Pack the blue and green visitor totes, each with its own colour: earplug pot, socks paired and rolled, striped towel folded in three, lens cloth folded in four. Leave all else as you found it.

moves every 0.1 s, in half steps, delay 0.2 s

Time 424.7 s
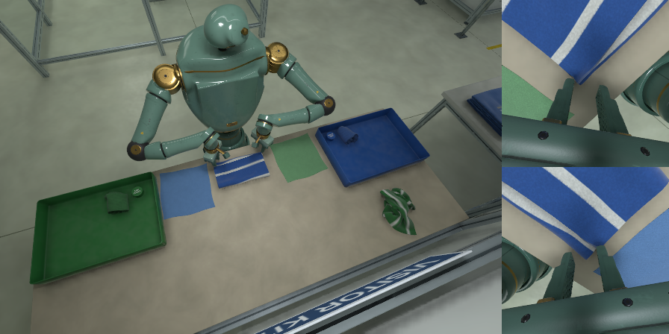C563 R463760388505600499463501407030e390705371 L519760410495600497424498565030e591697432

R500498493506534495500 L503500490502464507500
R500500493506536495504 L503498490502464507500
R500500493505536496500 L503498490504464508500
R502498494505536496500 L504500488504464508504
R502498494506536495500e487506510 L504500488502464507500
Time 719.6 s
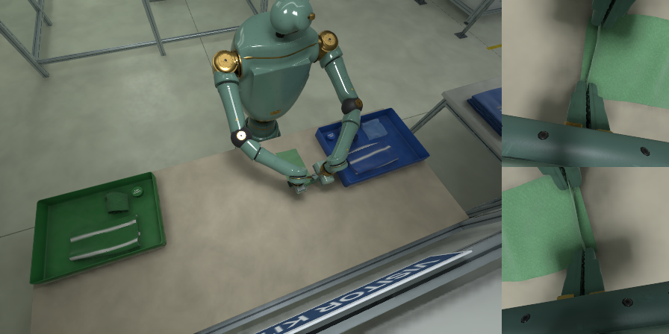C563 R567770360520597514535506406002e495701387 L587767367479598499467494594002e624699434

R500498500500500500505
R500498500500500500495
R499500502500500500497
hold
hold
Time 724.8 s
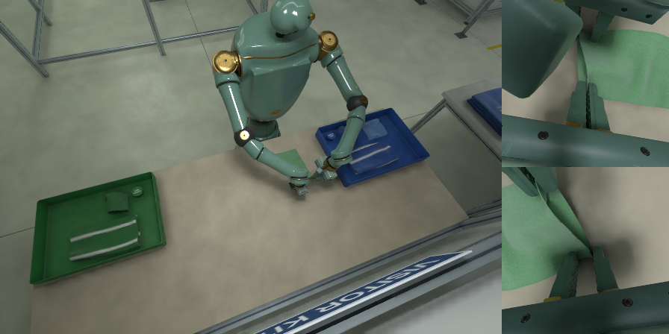C563 R570773359522597512534504406021e499702389 L586761368470595493467496594002e631699439

hold
R498498503500500500497
R498498506
R498500506498500499497
R499500504
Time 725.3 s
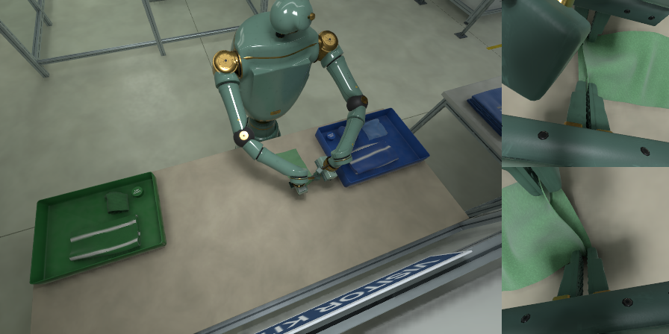C563 R570773359522597512534504406008e498702389 L586761368470595493467496594002e631699439

R499498504500500500497
R499498504
R499500504
R498500503500500500504
hold
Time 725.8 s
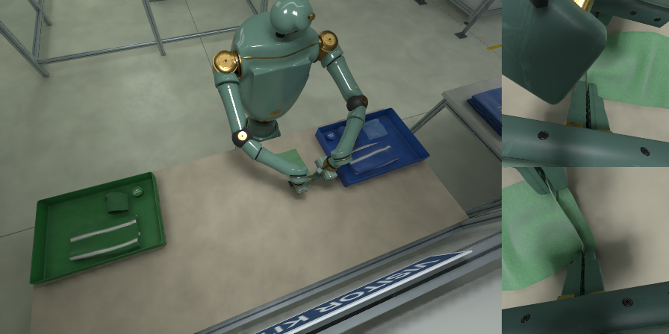C563 R570773361522597511534503406002e496702389 L586761368470595493467496594002e631699439

hold
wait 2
R499496502
R497490500
R494484501e490486490
R493480500
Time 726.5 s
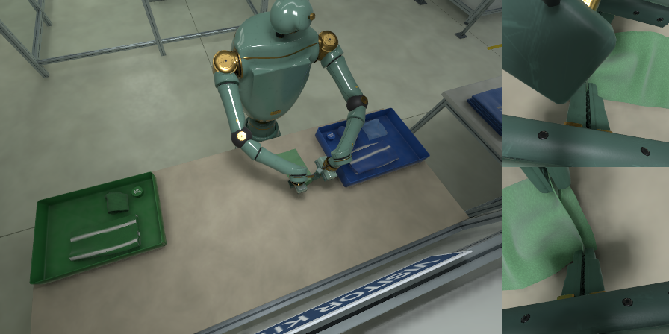C563 R569773361522597511534503406002e496703389 L586761368470595493467496594002e631699439

R492476501
R490474500 L498498503498500499500
R489474501499498502500 L498496506
R488474506497498500500 L498492509498500496500
R487472510497500500500 L498492509499500494500
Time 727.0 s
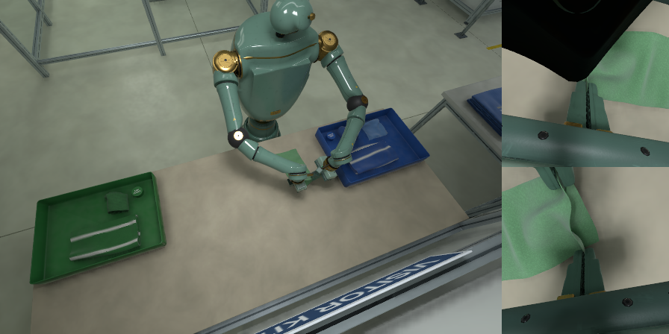C563 R567767361522597511534503406002e492699386 L586761368470595493467497594002e631699439

R487472510497500500500 L495490509499500494500
R487474510497500500500 L495490509499500494500
R488476509497500500500 L497490510
R490480507 L497494508500500497500
R494486505 L498496506
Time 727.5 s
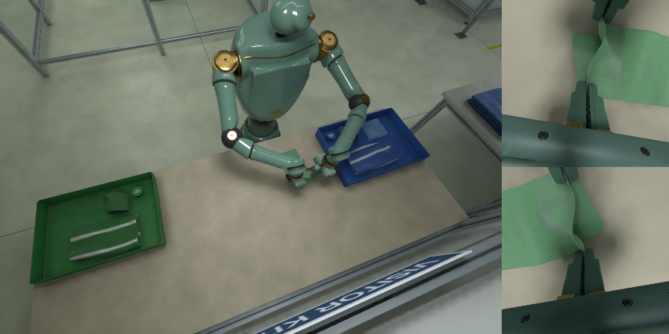C563 R564760363522597508534500406002e486697384 L585759371474596491466499594002e633698439

hold
R499498502
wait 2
R498492506497500500500 L496494505500500497500
R494486511 L496488512498498496500
R492478517497500498500 L494480518498498493500
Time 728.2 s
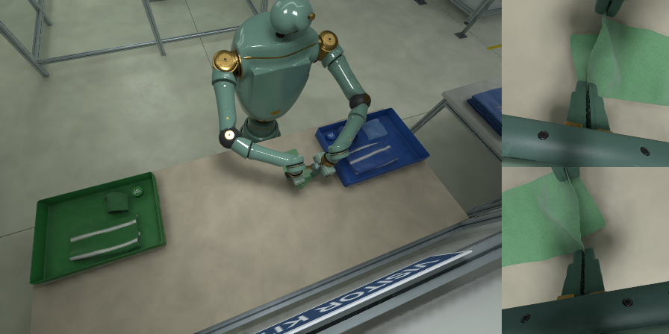C563 R563758364521597508534500406002e484695383 L585758371475596491466500594002e634697440

R489472521495502496500 L492474524497500490500
R488466526494502495500 L491470525497500490500
R486466527495500496500 L489470527497500490500
R488470529494500495500 L491472528496500489500
R487474530494500495500 L490476530493498490500
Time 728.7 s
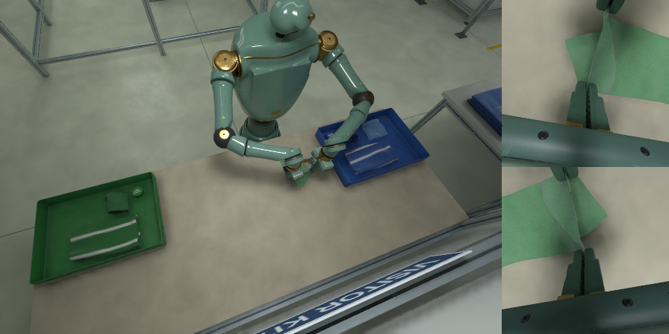C563 R561752368524597504533495406002e478693382 L583753376481598489465504594002e637694441

R486478535492502494500 L489482534493498490500
R485482536490502493500 L488484536493500490500
R485486536488500493500 L488488536492500491500
R485490536488500493500 L488490536490498490500
R484494538489502494500 L489494534489498491500
